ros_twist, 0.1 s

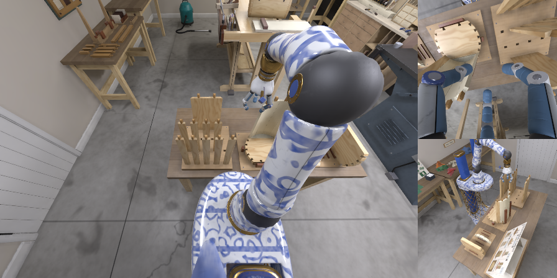R 481 -60 396, 2 0 -100, 69 73 1, 58, tips 0 -37 146, 32 18 147, -32 18 147. Base. Head 0 58. Camera 9 151 861, 53 0 -85, 0 -100 0

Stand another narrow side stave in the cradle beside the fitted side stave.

twist: {linear: {x: -0.026, y: 0.287, z: -0.019}, angular: {x: 0.00, y: 0.03, z: -1.42}}
gripper: {position: 0.058}
thumb: {thumb_x: 0.000, thumb_y: 0.000, thumb_z: 0.000}
index: {index_x: 0.000, index_y: 0.000, index_z: 0.000}
middle: {middle_x: 0.000, middle_y: 0.000, middle_z: 0.000}
cmd_vel: {linear: {x: 0.000, y: 0.000}, angular: {z: 0.00}}
head: {pan: 0.00, tilt: 0.00}
